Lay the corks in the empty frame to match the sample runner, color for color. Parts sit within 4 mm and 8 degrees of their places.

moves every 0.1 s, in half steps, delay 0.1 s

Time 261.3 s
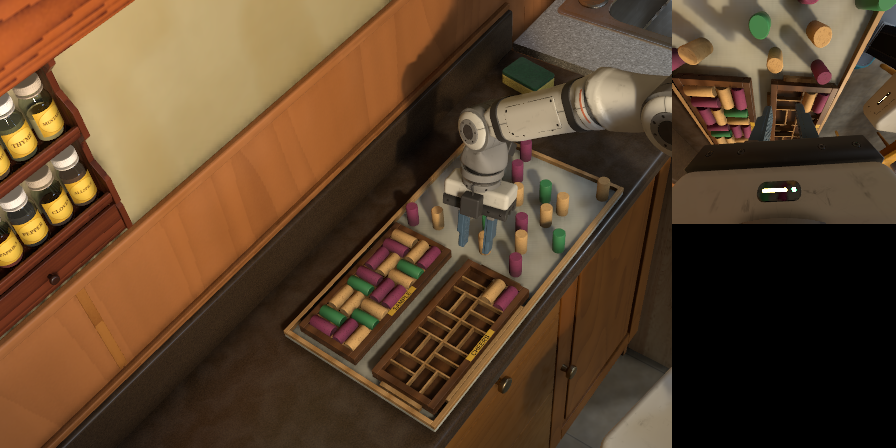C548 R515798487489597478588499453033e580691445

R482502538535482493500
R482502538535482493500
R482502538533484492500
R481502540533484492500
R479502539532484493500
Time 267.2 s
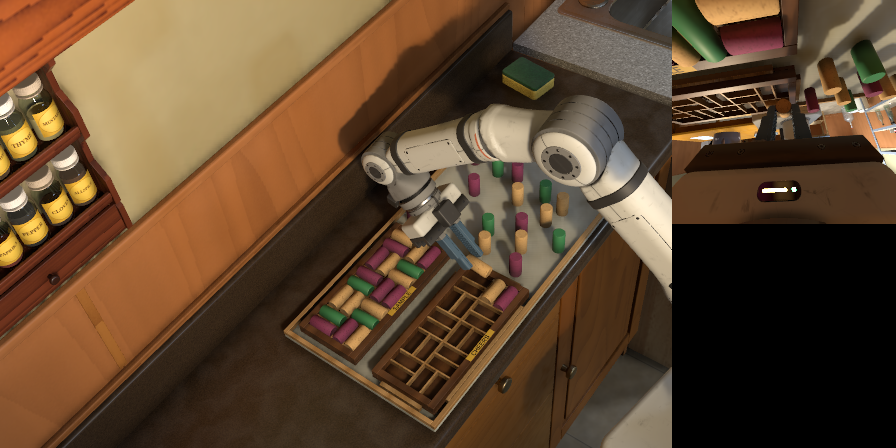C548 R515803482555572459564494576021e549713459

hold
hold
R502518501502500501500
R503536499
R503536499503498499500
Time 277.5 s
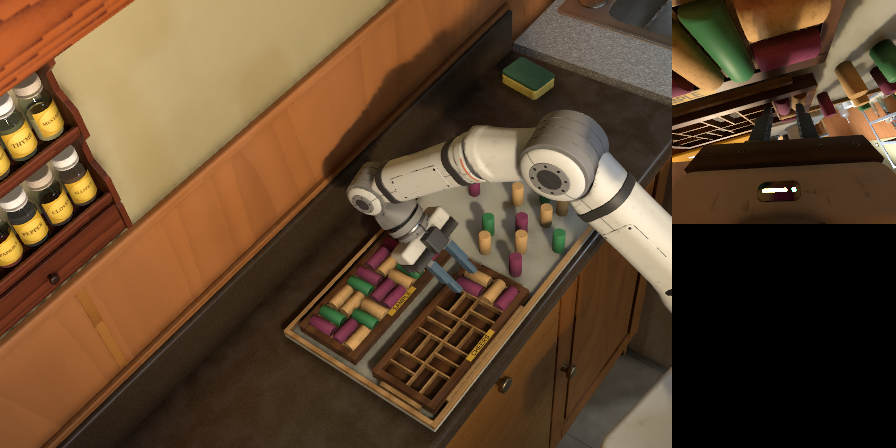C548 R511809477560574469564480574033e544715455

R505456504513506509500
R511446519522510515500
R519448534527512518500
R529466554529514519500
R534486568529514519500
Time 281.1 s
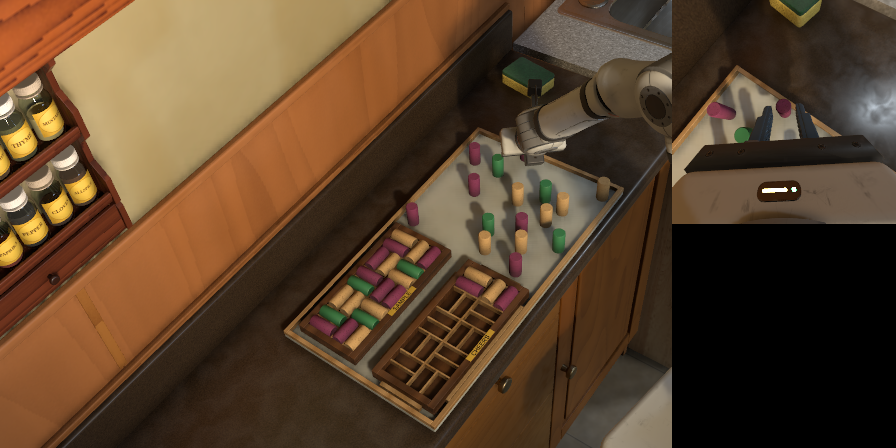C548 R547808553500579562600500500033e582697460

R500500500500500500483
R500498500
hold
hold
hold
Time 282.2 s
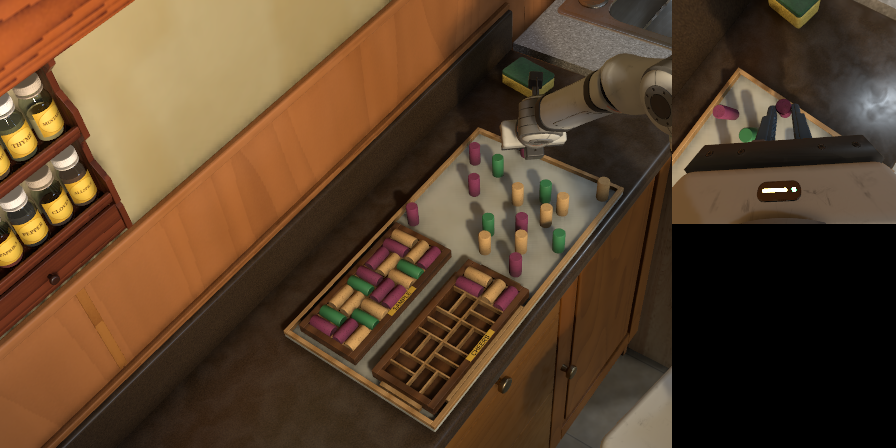C548 R547804553500582558600502498020e584695458

R469456445467512513500
R460476427464512514500
R456490416464512514500
R456496416464512514500
R459498415464512514500
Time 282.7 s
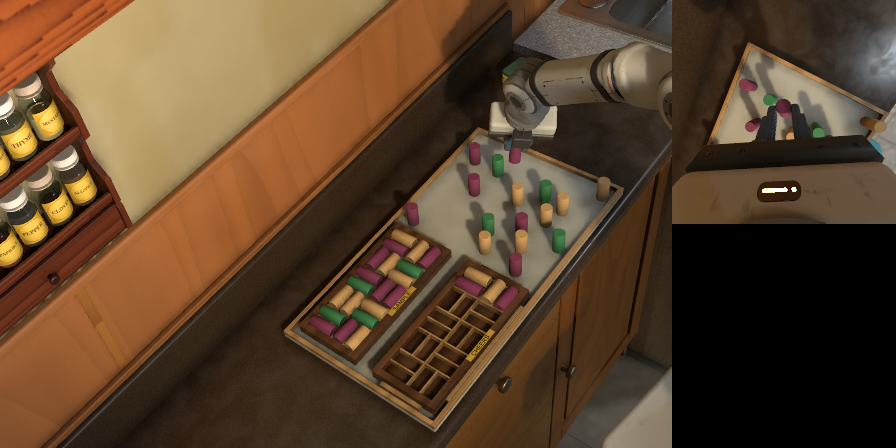C548 R539794538495594534598510486020e586692451

R459498415464514514500
R459500415464514514500
R458500417464514514500
R458498417464514514500
R458498417464514514500
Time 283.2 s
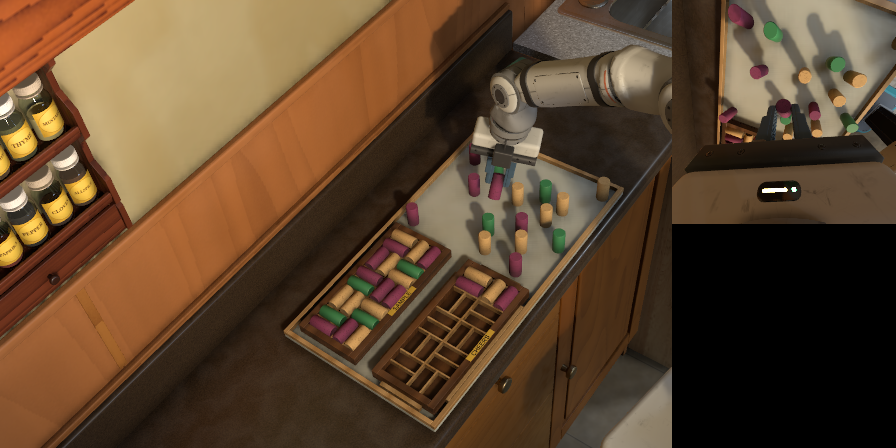C548 R528793517486599505594515471020e585691448

R459502415464514514500
R461506416464514514500
R460512418464514514500
R460518418464514514500
R460528418464514514500
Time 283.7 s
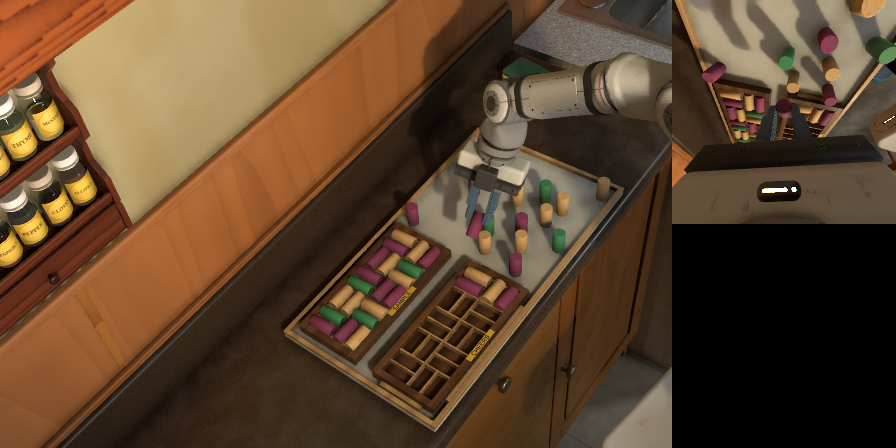C548 R517794496473594478588515455020e584691447

R459532420464514514500
R463532426465512512500
R469532436465512512500
R477526451470512512500
R485520468476510508500
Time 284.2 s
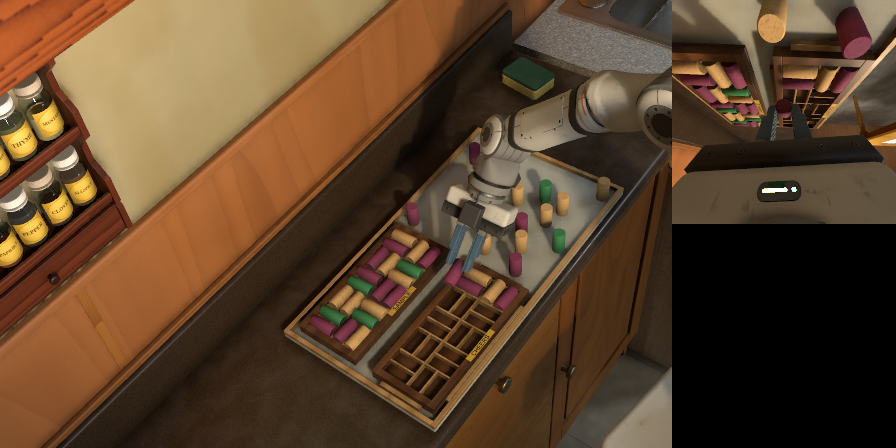C548 R507801476459579455581509442020e579693450

R494510486487506505500
hold
hold
R501500498500500500500
hold
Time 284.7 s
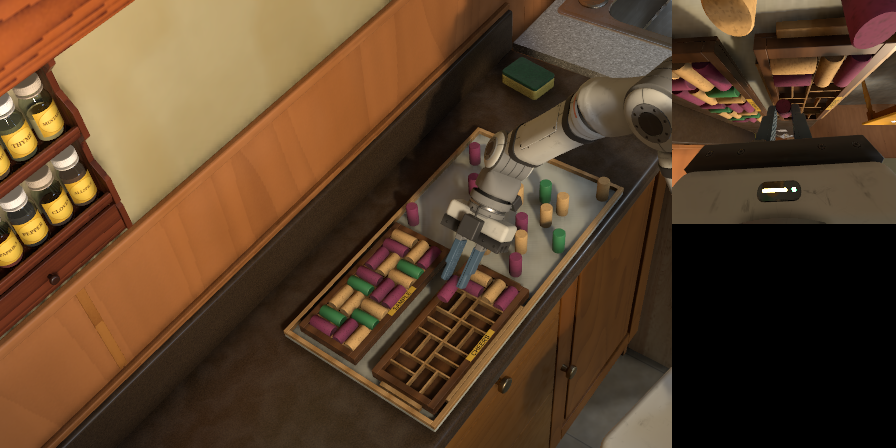C548 R505803472453572449577505437020e577695453

hold
R500514500
R501530498501502498500
R501532498
R501522498
R500510500
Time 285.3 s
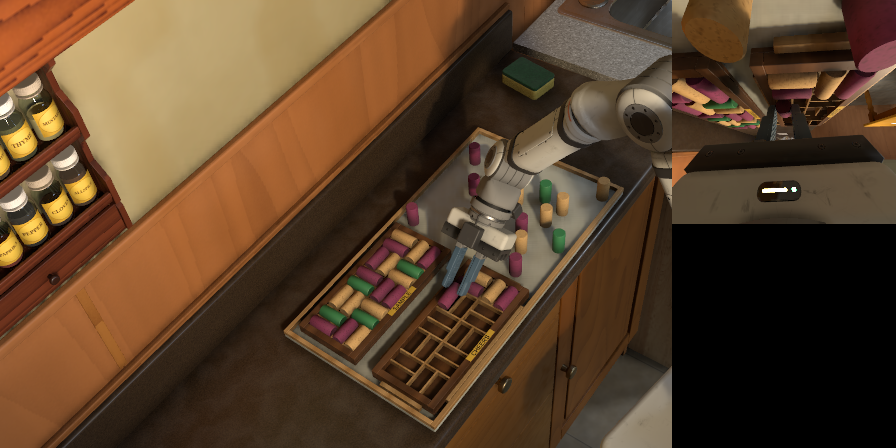C548 R505808472453573449577505436020e575696454

hold
R500500500
hold
R500500500502500501512
hold
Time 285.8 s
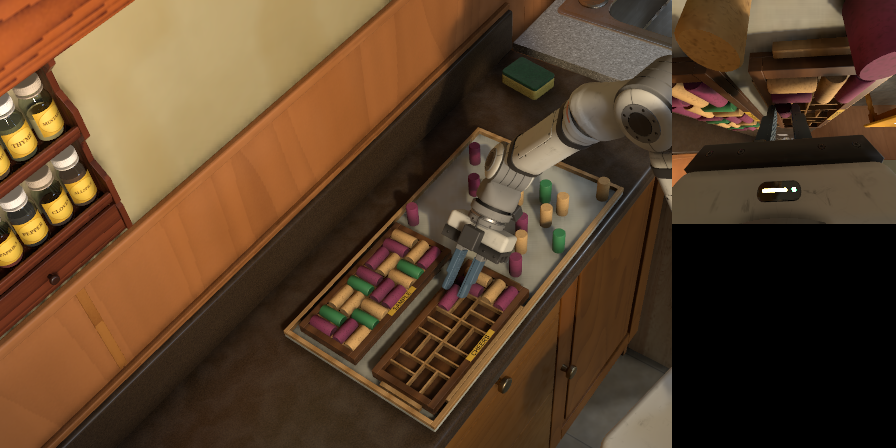C548 R505809472453573449577505436020e574697455

R500500500500500500500
hold
R500498500
R502482501506500496500
R505458503513498491500
R517444511521498484500
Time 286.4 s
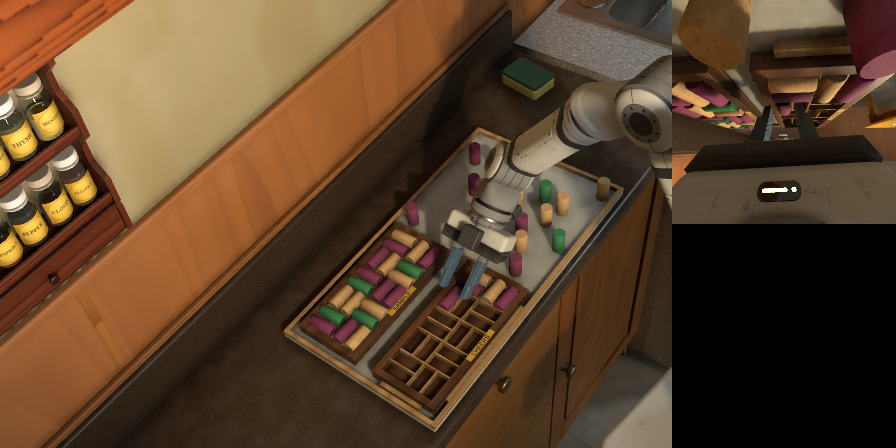C548 R505808472454574451577505436032e575696454

R534442521528498480500
R553460537531498477500
R569480550531498477500
R577496556532498476500
R580502559532496476500
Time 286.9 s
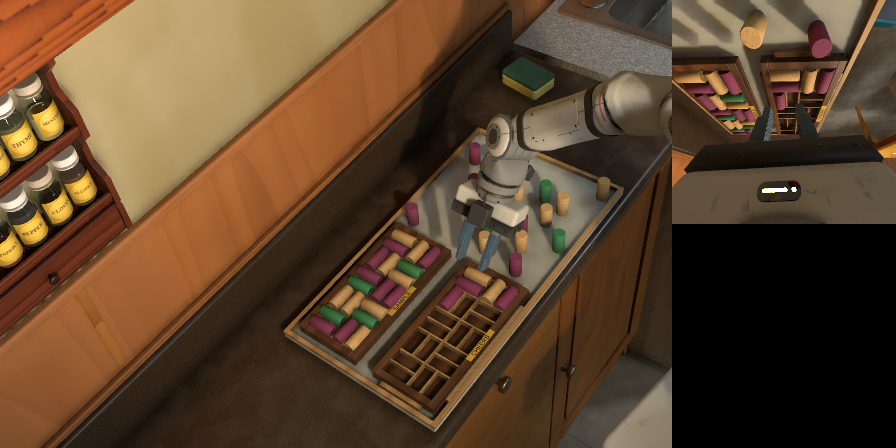C548 R516797479469590469579507439032e585689442

R581504558532496476500
R583506558532496476500
R583504558532498476500
R583504558532498476500
R583504558532498476500
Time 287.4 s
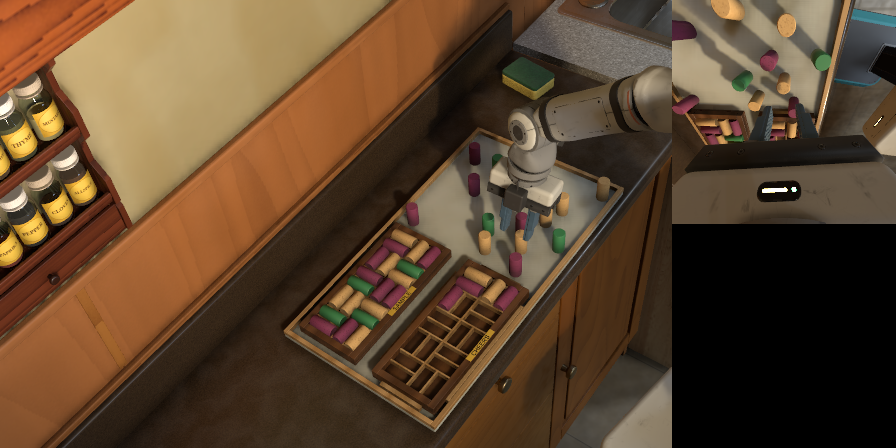C548 R536798494489599495582507444032e592687437

R582504560532496476500
R583504558533496474500
R583504558533498474500
R583506558532498476500
R585506559532498476500
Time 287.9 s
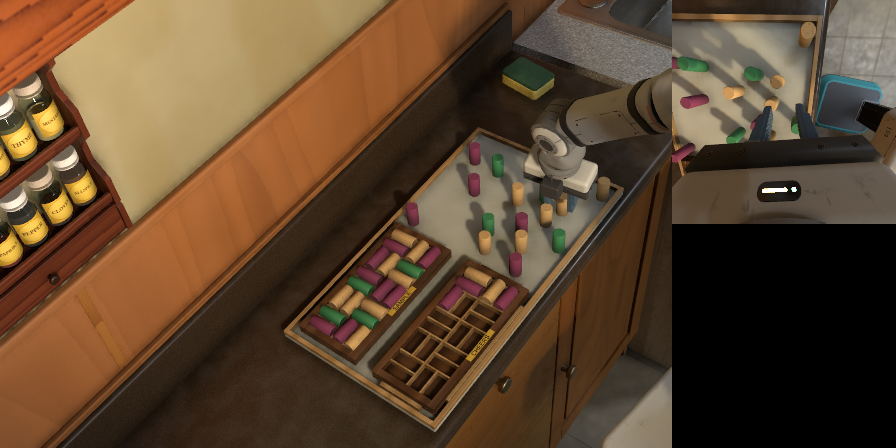C548 R557799509510597524585504447032e595686435

R579508557532498476500
R569510550532498476500
R549508535528496478500
R531506522522498482500
R517504511514500489500
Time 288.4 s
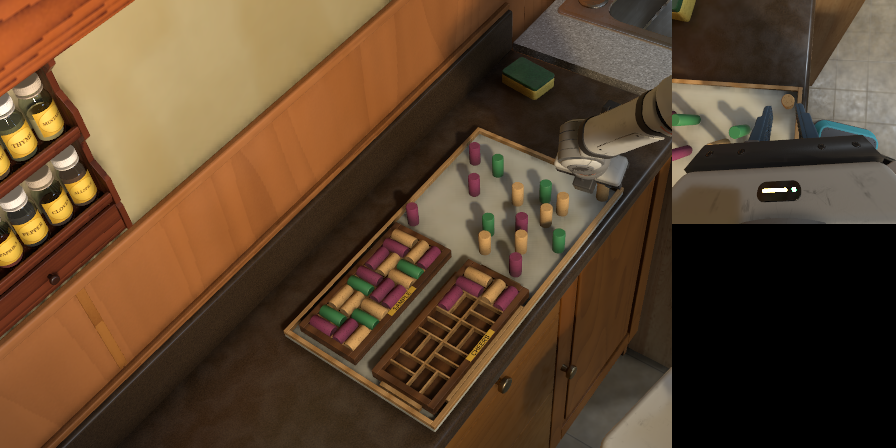C548 R575800522527583549587501450032e595686437

R507504504
hold
hold
R500522500
R500540500
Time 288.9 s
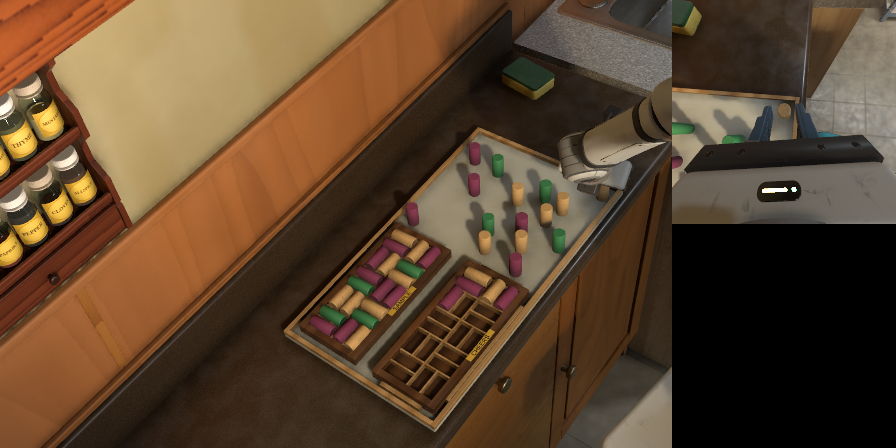C548 R577801523530579554587500450032e594686438

R500542500
R500526500500498500500
R502512501
hold
R500500500
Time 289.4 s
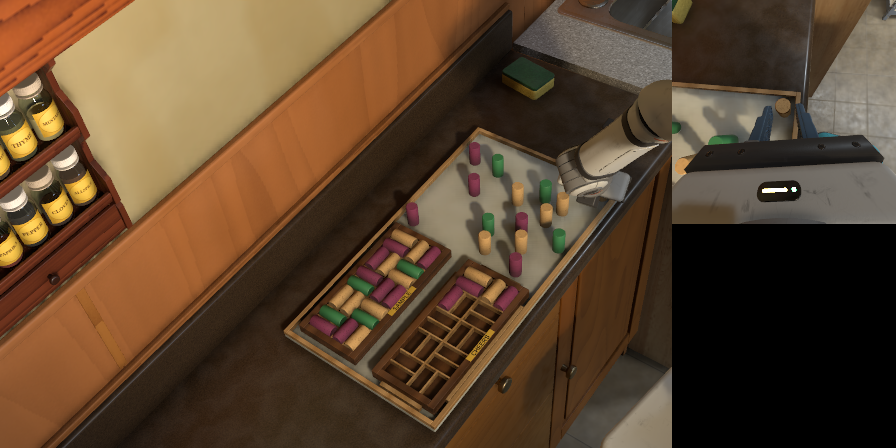C548 R577808523530579554587500451032e591688444

hold
hold
hold
R500500500500500500483
hold
hold
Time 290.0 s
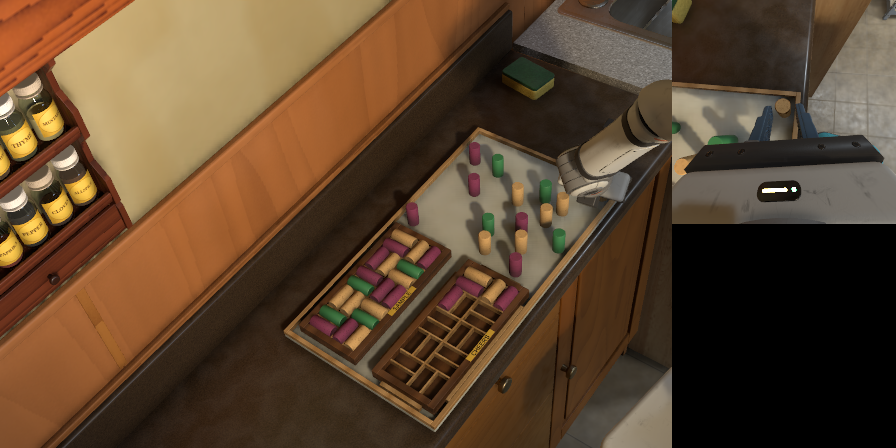C548 R577808523530579554587500451032e591688444

hold
hold
hold
R498486499496500503500
R497462496489500508494
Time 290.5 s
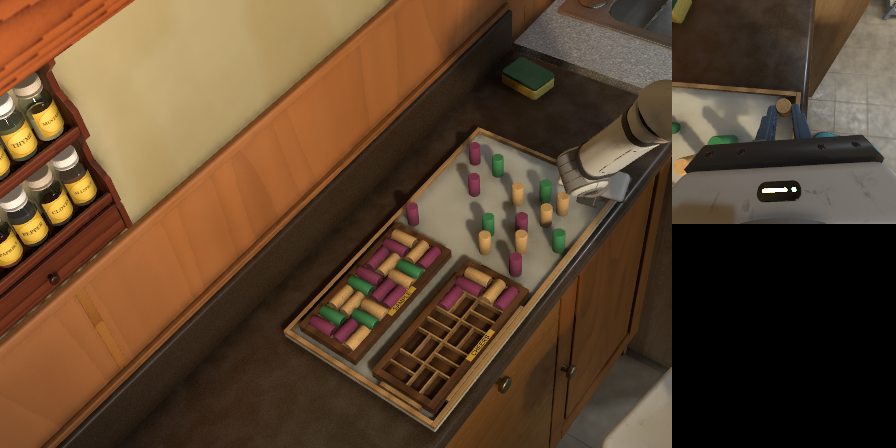C548 R577808523530579554587500451021e591688444

R490442488482500514500
R476434477477500520500
R454446462472500524500
R434466448469498527500
R425486439469498527500
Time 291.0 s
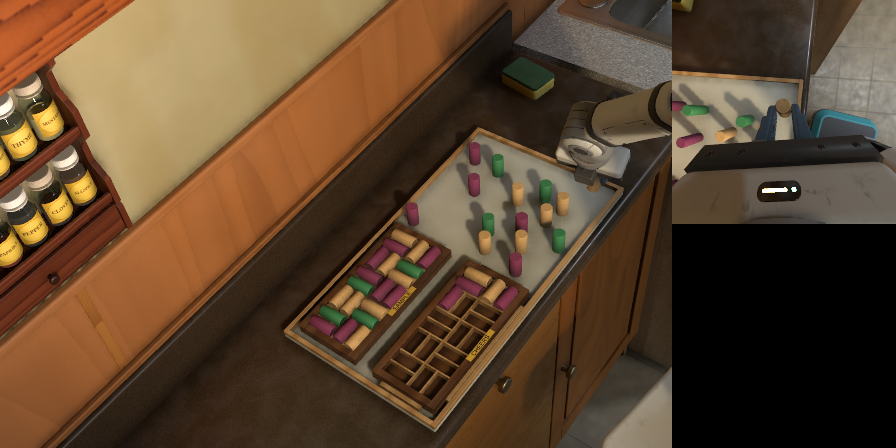C548 R571795518517591538587505451021e599685433

R423494435470498525500
R423498435470500525500
R423498435468500524500
R423500435467498526500
R423500434469498527500
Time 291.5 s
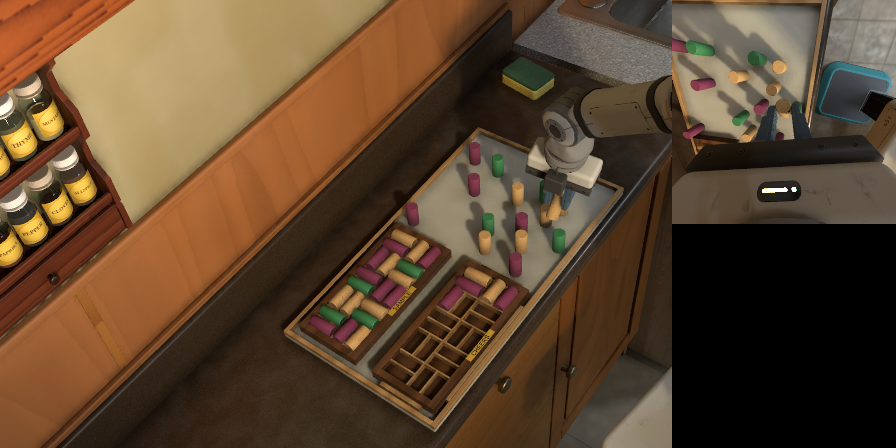C548 R551793501495599513585511449021e599684429

R425500434469500527500
R425504434468500524500
R424510436468498524500
R424518436470498525500
R425524434470500525500
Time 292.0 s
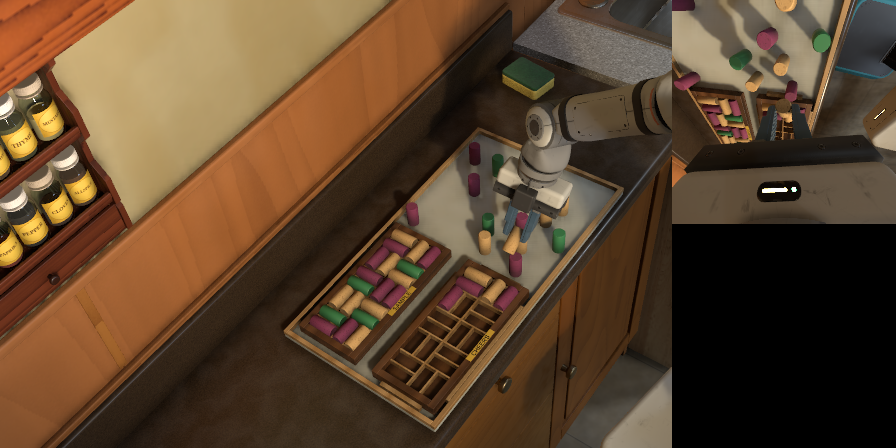C548 R531794485473595487583516447021e596685432

R425530434468500524500
R430532439467500526500
R437534447469500527500
R451530458472500524500
R468522471478498518500
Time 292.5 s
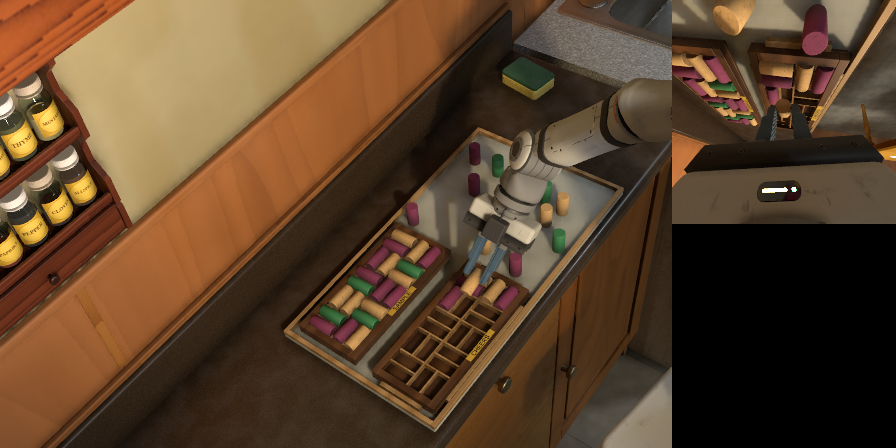C548 R513801470453580464579520442021e587688441

R484514483483498512500
R495506491
hold
hold
hold
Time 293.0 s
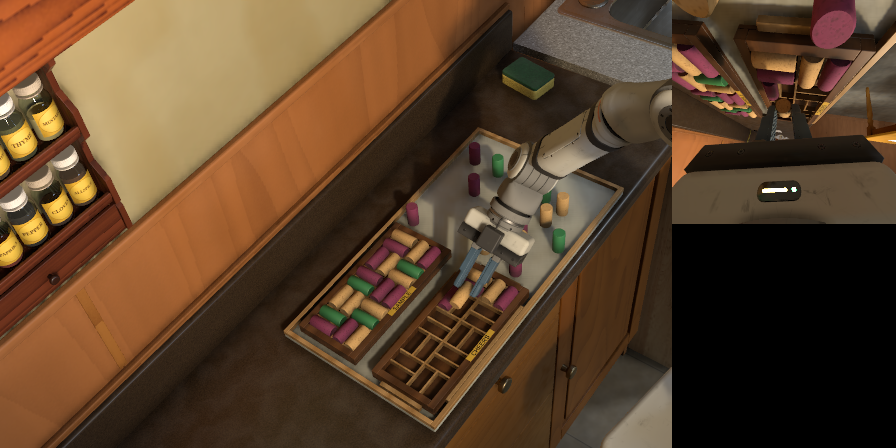C548 R510803467447573456578520441021e583691446

R500518500501500498500
R501530498502500496500
R499530497
R499518497
R500510500
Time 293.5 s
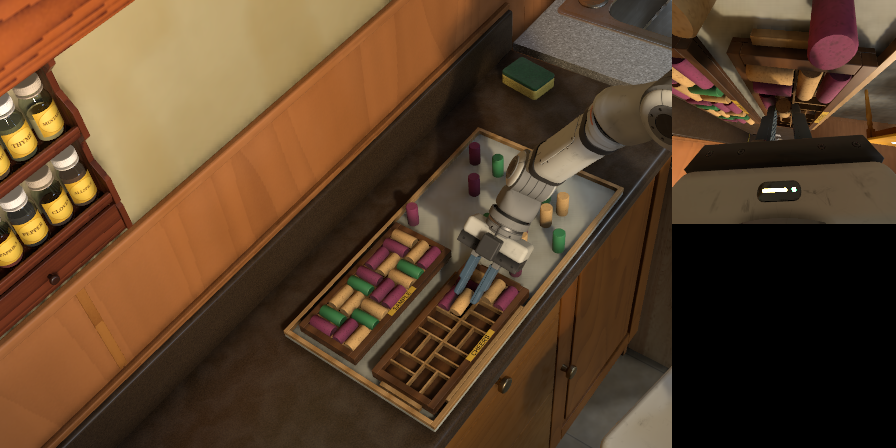C548 R510808467449574457578520441021e580692448

hold
hold
hold
R501498498502500501512
hold
hold
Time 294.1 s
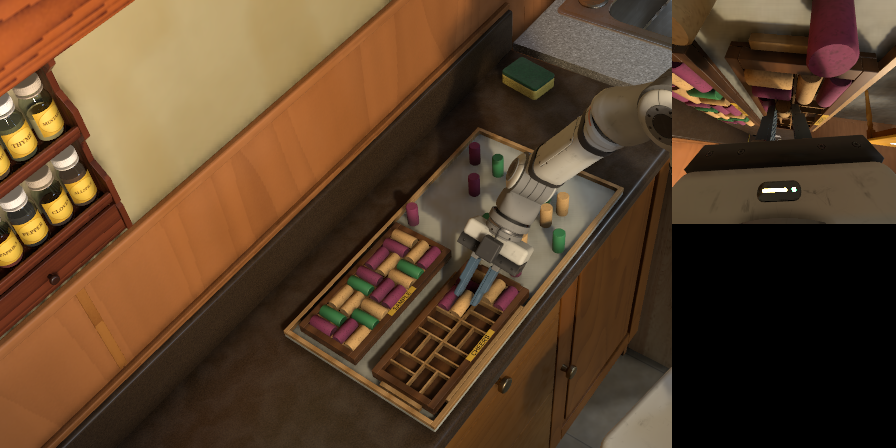C548 R510809467448574457578520441023e580692449

hold
R500496500
R501478503506498496500
R503458508515496492500
R506446521526492488500
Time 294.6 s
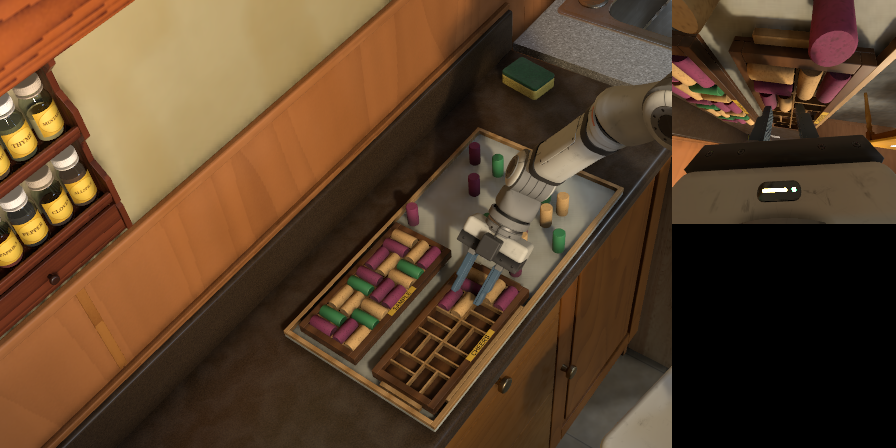C548 R510806467450576459579521442033e581692447

R512448539532490485500
R517466562535490484500
R521486575535490484500
R523500585535488484500
R524502587536488482500
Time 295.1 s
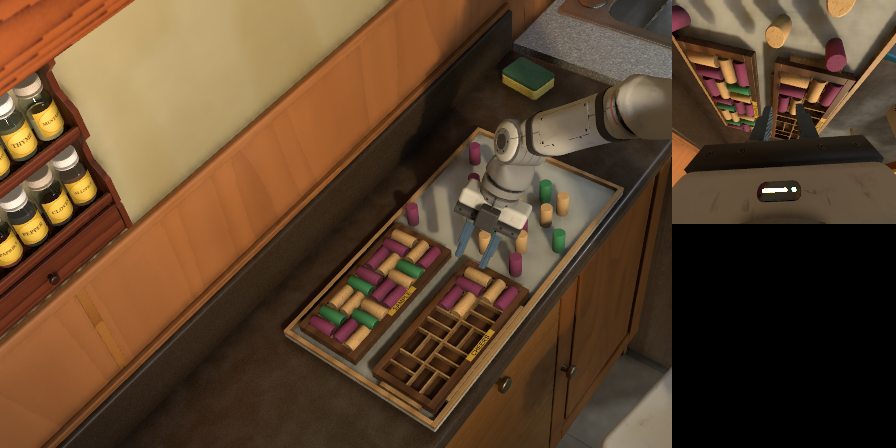C548 R514797481464591479586524456033e587688439

R526502588536490482500
R527502587535490484500
R526504588535488484500
R526504588537488483500
R524504587537490483500
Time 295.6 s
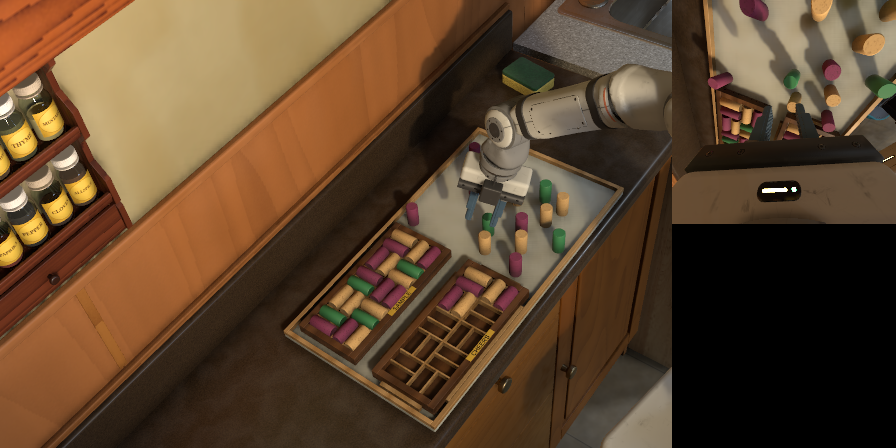C548 R521798504479598505594522473033e586689442

R525502586537490485500
R526502588535490484500
R526504588536490482500
R526504588536488482500
R527504587536488482500
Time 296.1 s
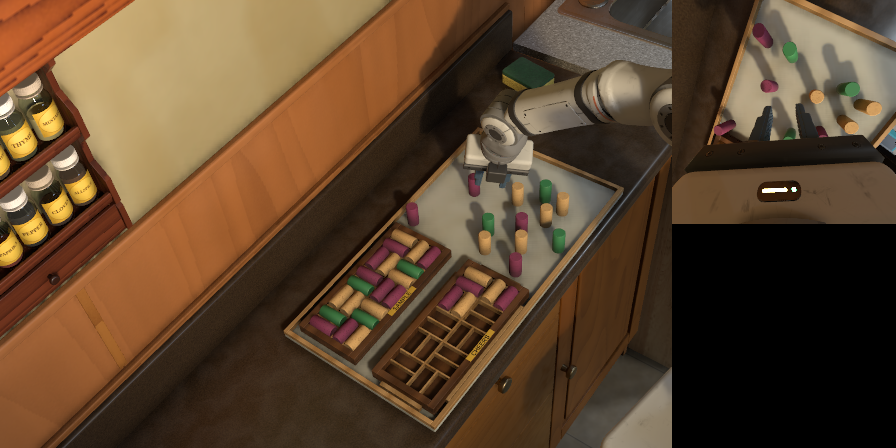C548 R527799526491594534598513488033e583691447

R527506580536490482500
R522508569535490484500
R516508550531492486500
R509506531522494491500
R505502513513496495500
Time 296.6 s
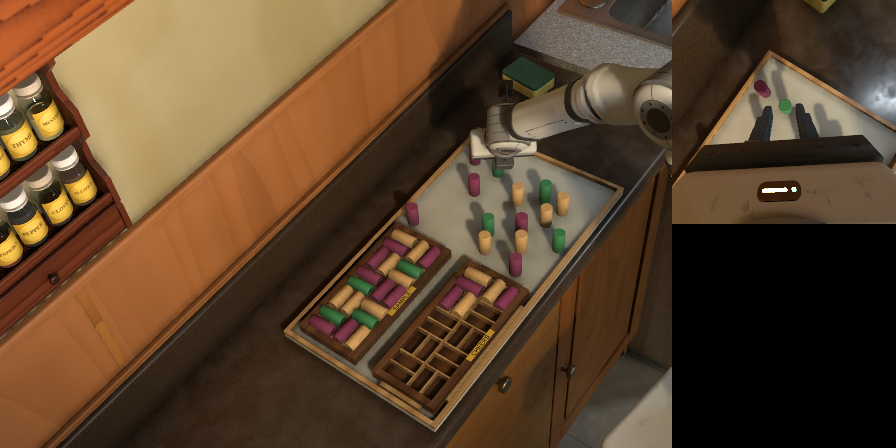C548 R532800544499581559600502499033e579694453

hold
hold
R500500500
R500504500
R500522500
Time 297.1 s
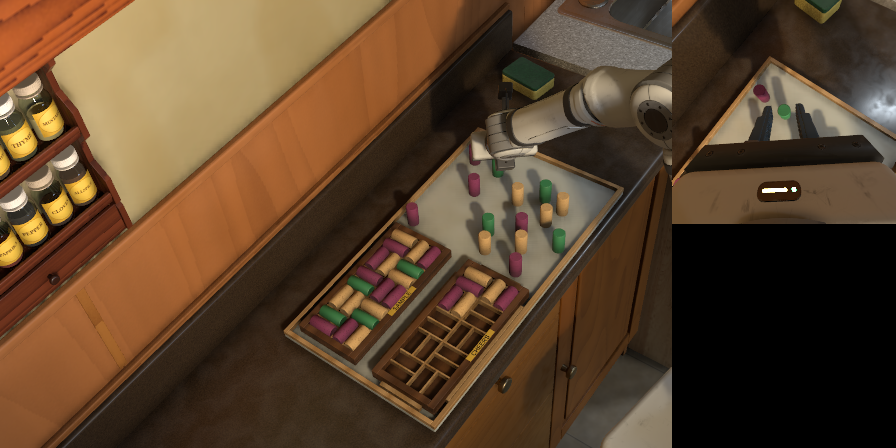C548 R533801545499579562600500500033e579694453

R500542500498500499500
R499542502
R499528502
R501512498
R501504498
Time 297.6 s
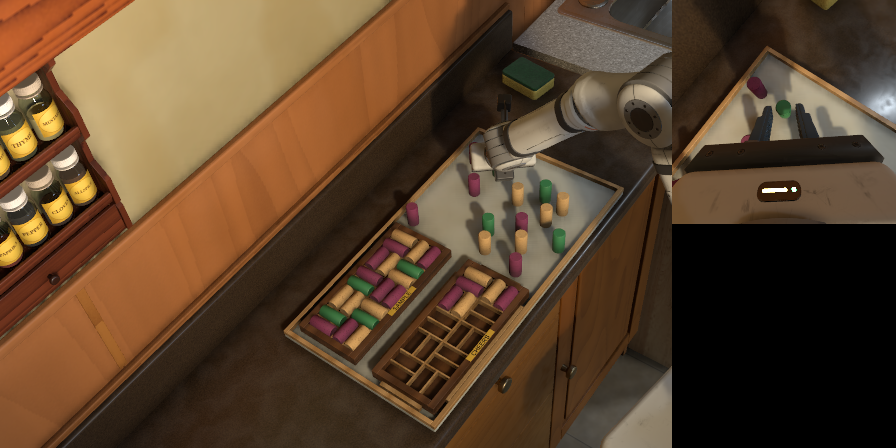C548 R532808545500579561600500500033e576697457

hold
hold
R500498500500500500483
hold
hold
R500500500
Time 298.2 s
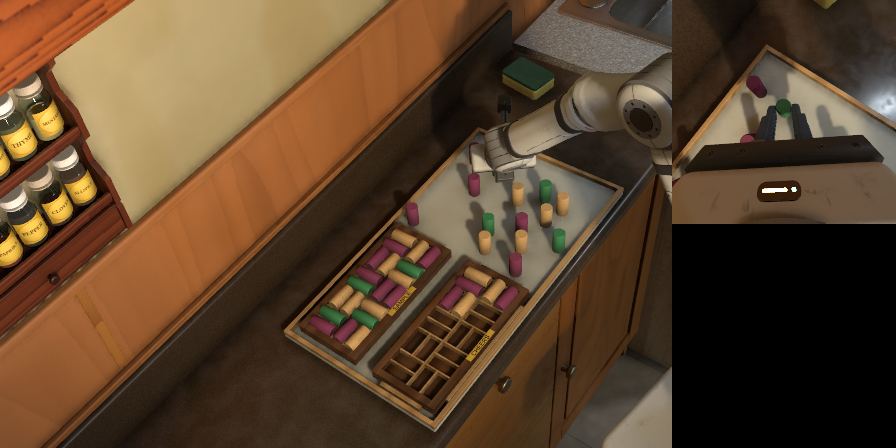C548 R532809545500579561600500500021e575697457

hold
R500500500500500500494
R501486498497498496500
R502464496490496493500
R500442487484494488500
R497436470475490483500
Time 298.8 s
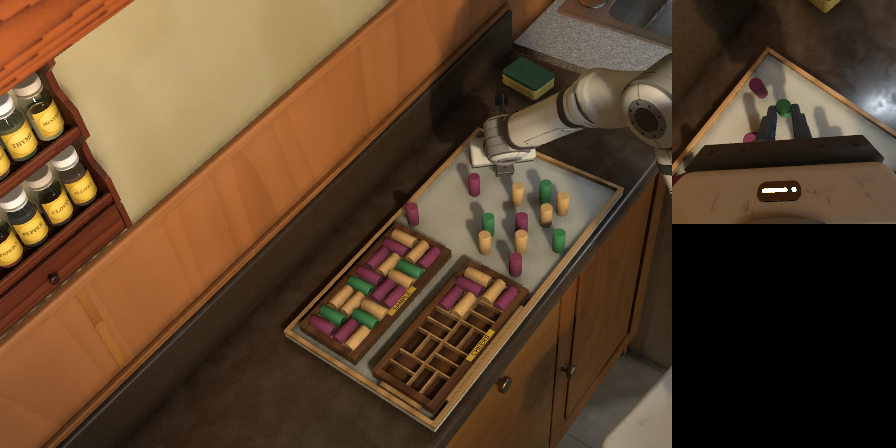C548 R533804544501582558600497502020e577696456

R490446448469486481500
R486468429468486480500
R484488419468488480500
R485496417466488479500
R485498417466488479500
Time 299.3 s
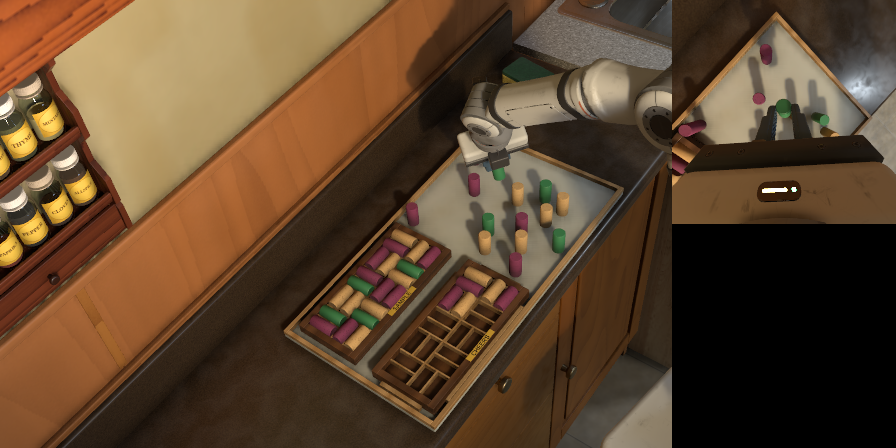C548 R530794529511593536597482516020e579693449

R485498417468488480500
R485498417469488478500
R485498417469488478500
R485500417468488480500
R485500417468488480500
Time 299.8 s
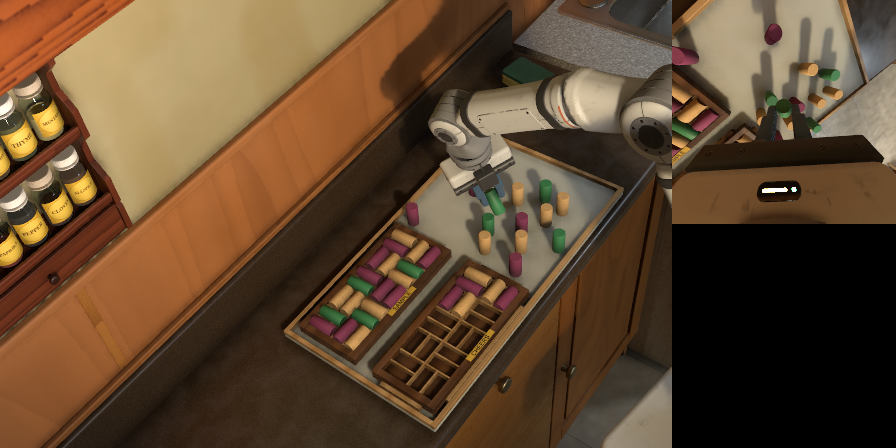C548 R526793507526596511590472533020e574694447

R487500418469488478500
R484502419469488478500
R484510419468488480500
R484518419468488480500
R484524419468488480500
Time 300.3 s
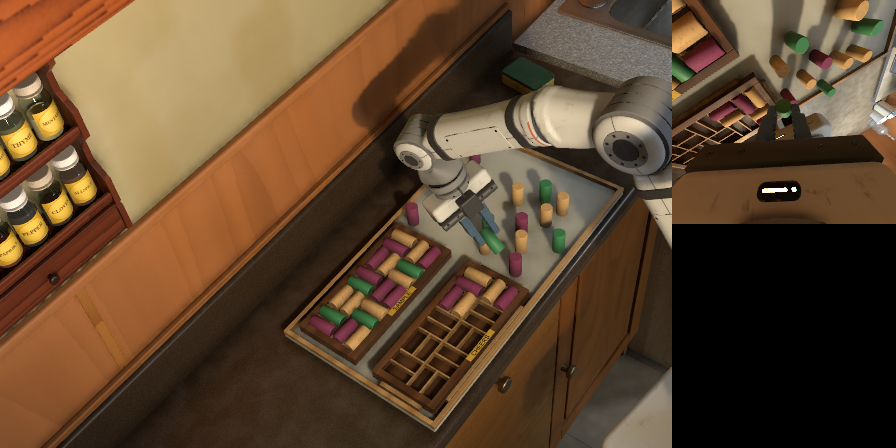C548 R522795486543589488580468551020e566697447

R483528421468488480500
R485530426468488480500
R486532433468488480500
R489528446471490481500
R493520463477492484500
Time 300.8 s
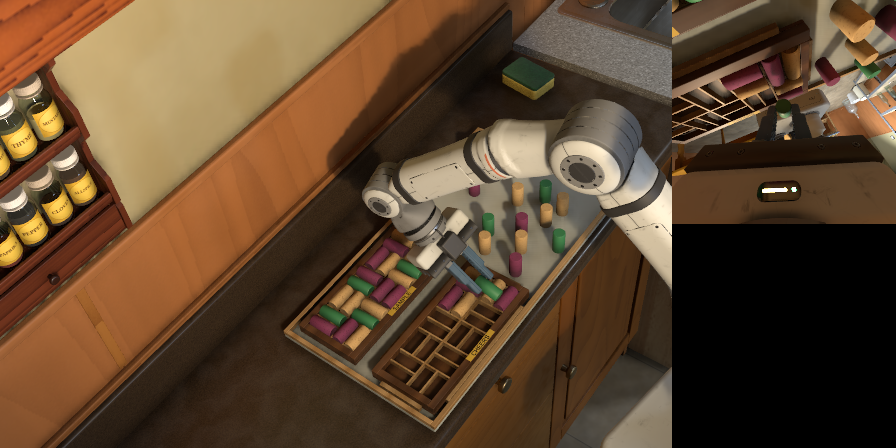C548 R518802467561574471567471568020e552706448

R496510480485494490500
R499504493
hold
hold
R502510501
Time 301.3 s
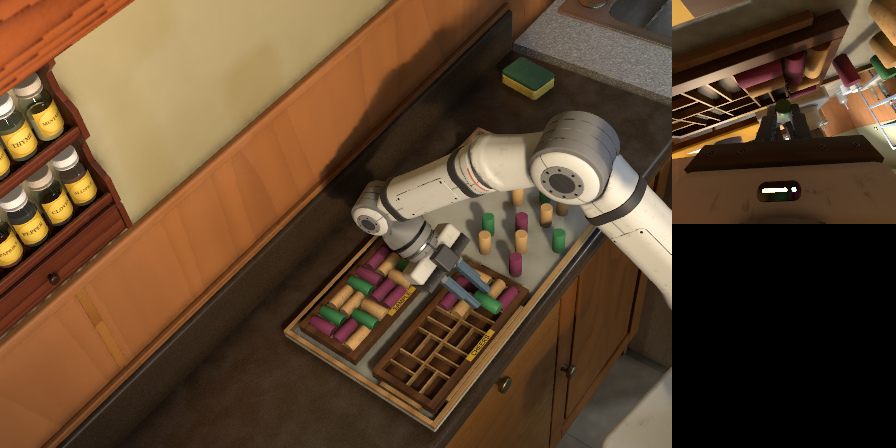C548 R517804463566567467563474573020e546711449

R502520501501498503500
R500522500
R500516500
R500510500
hold
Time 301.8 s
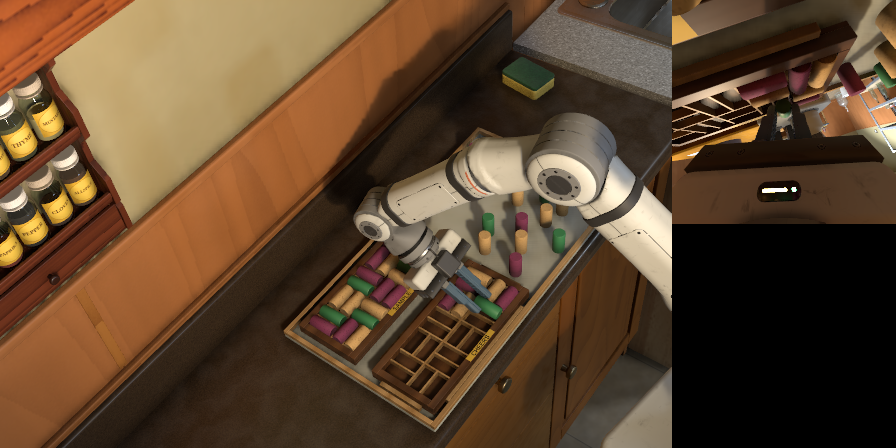C548 R517808464566568467563474573020e545712449

hold
hold
R500498500500500500512
hold
hold
hold
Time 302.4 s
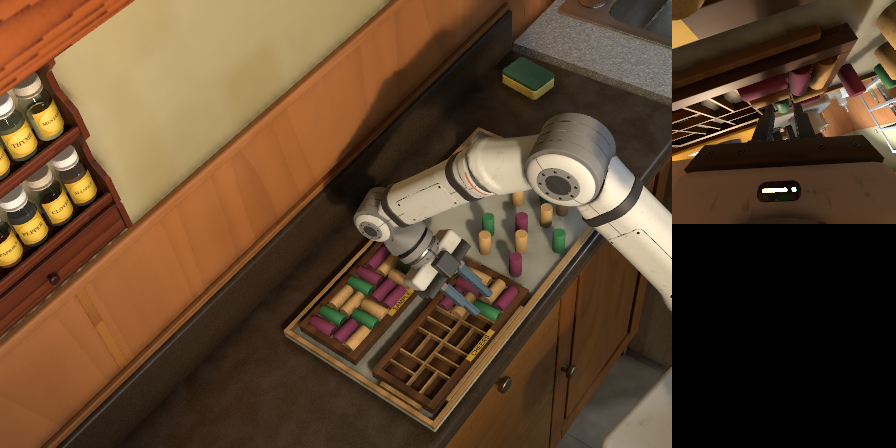C548 R517808464566568467563474573032e545712449

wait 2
R502488501503498504500
R504468502506496510500
R510450507509496518500
R518446518514494527500
R527458531515492532500
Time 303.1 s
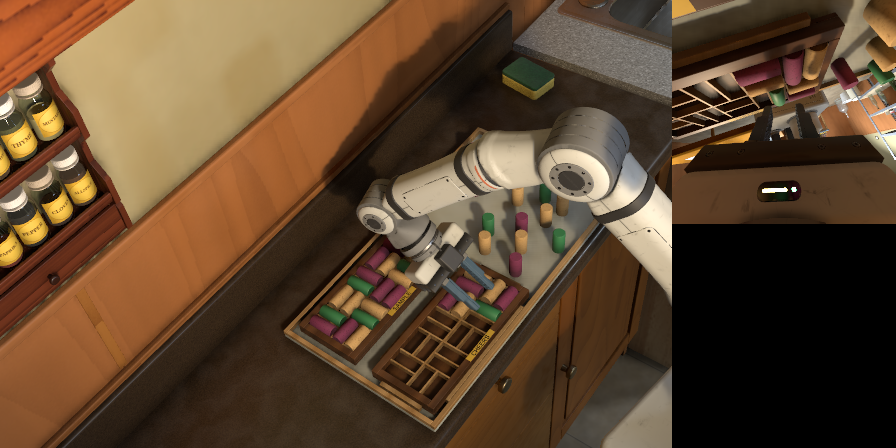C548 R518803464562573471563476574032e550706447

R535476542517490533500
R542494550517490533500
R543500552517490533500
R542502554517492533500
R542502554517492533500
